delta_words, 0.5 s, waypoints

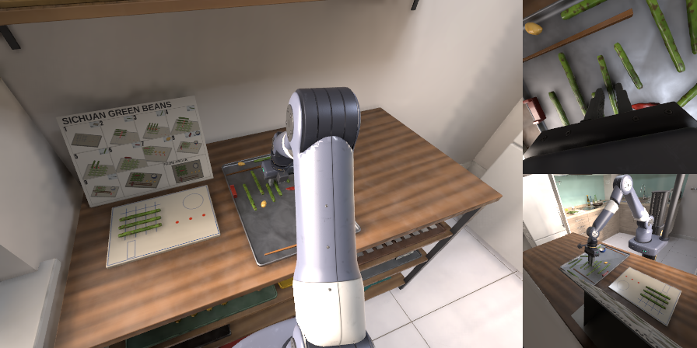R 51 653 632, -9 96 27, 96 0 29, 23. Base. Camera 674, 0 70 72, 100 0 0

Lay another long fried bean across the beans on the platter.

R right 0 close 11 B500500500
